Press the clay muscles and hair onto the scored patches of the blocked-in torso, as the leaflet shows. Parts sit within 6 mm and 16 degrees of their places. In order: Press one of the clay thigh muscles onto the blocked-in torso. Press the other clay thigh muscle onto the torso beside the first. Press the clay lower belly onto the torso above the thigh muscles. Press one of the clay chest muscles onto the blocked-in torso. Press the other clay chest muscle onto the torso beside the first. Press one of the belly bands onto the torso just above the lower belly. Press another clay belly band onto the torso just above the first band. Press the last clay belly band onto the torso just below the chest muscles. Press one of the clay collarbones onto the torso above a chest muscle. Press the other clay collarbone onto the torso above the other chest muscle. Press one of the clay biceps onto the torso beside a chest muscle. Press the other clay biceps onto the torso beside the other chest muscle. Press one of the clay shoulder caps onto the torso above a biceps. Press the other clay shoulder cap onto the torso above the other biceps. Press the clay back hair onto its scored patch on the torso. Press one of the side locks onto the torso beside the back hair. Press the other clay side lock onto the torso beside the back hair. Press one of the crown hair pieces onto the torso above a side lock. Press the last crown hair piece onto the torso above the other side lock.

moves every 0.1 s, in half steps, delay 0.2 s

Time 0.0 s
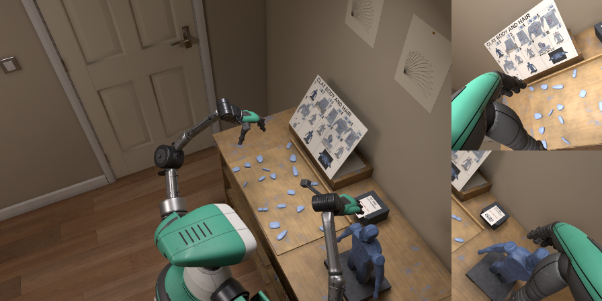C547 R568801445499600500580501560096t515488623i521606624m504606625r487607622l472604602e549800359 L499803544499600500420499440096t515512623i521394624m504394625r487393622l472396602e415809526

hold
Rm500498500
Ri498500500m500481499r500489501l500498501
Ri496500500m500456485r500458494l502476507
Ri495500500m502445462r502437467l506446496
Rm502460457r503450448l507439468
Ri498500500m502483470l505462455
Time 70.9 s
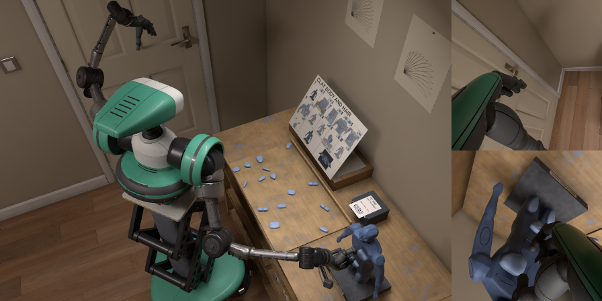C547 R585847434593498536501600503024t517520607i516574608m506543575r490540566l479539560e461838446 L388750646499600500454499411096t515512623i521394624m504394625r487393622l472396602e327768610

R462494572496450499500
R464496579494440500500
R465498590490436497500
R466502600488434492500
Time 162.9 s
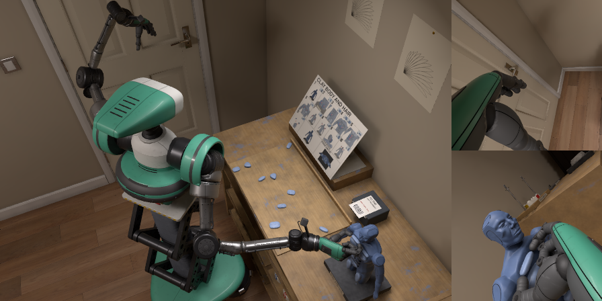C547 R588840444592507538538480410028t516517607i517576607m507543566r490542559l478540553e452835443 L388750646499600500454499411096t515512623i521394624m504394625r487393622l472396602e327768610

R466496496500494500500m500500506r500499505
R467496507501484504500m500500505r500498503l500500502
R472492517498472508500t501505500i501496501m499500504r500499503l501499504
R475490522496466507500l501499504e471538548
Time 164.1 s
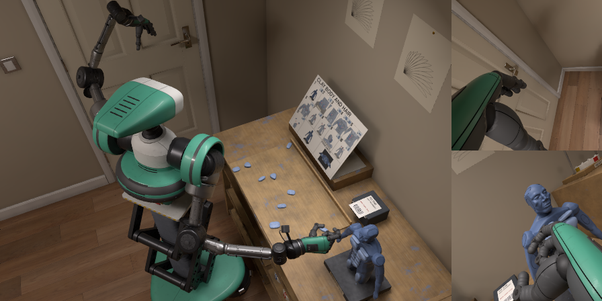C547 R565841461552525582585474454017t517524607i517569608m506543575r490540566l479539560e438839451 L388750646499600500454499411096t515512623i521394624m504394625r487393622l472396602e327768610

R456540597471440487500t500503499i500497499m500500499r500501499l500500499e529496486
R459544601471440485500t500500501i500499500m500501501r500501500l500500501
R461548601471440485500t500501501i500501500r500500501l500500501
R462550605471442485500r500500501
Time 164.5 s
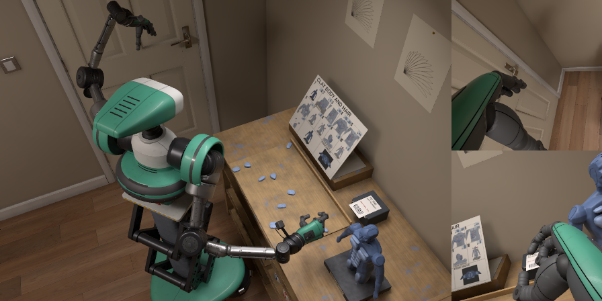C547 R554847480517540590593463499016t517524606i517568608m506543573r490540566l479539559e441836446 L388750646499600500454499411096t515512623i521394624m504394625r487393622l472396602e327768610

R461552607472442483500
R461552609472442481500l500500499e559500491
R459552607474442482500e565498492
R457550608474442482500
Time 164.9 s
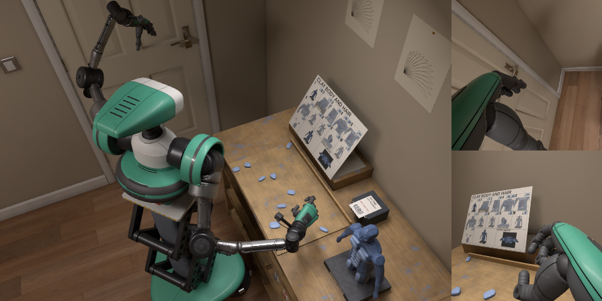C547 R544858501487557581579457543016t517525607i517569608m506544575r490540566l479539560e450837445 L388750646499600500454499411096t515512623i521394624m504394625r487393622l472396602e327768610

R454548610477442480500
R453546609479444479500
R451544608479444479500
R448542610480442477500
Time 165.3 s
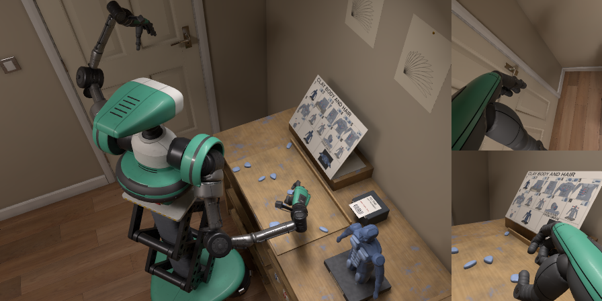C547 R534870522466573560548459578016t517525607i517569608m506544575r490540566l478539559e465837445 L388750646499600500454499411096t515512623i521394624m504394625r487393622l472396602e327768610

R446542609480442477500
R444540604480442477500
R441538599478444475500
R444540590478446475500
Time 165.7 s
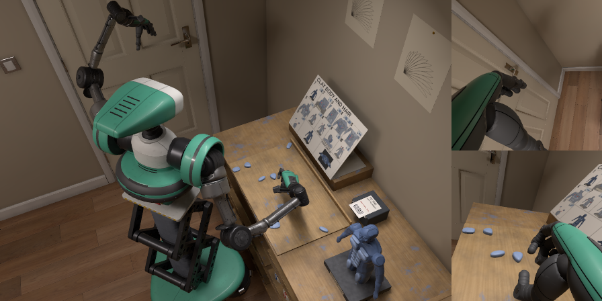C547 R523879544459585532505467594016t517525607i517569608m506544575r490540566l478539559e482838452 L388750646499600500454499411096t515512623i521394624m504394625r487393622l472396602e327768610

R449540579478450477500
R458538563479456479500
R469536547480464482500
R478540531485474487500
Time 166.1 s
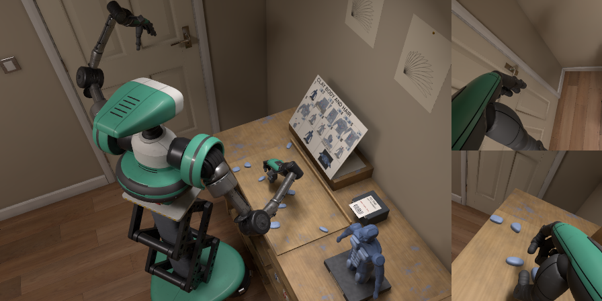C547 R512888561467594503463484592016t517525607i517569608m506544575r490540566l478539559e499838467 L388750646499600500454499411096t515512623i521394624m504394625r487393622l472396602e327768610

R486542519490482491500
R491528510
R497510503499498498500
hold
